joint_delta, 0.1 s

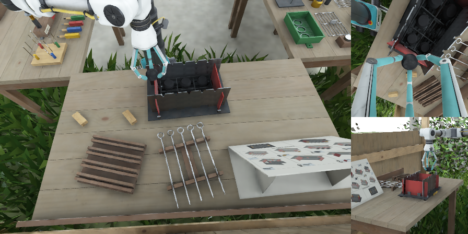R joints 85 39 -84 90 -96 93 -116, 549 -129 171, 1 -1 -100, 97 -23 1, 44, tips 0 -28 199, 25 15 199, -25 15 200. Torso joints 392. Base. Camera 1012 -189 697, -43 13 -89, 36 93 -4

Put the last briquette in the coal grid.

R506396499389490496504485t500514497i483489494m518489494 B500500500
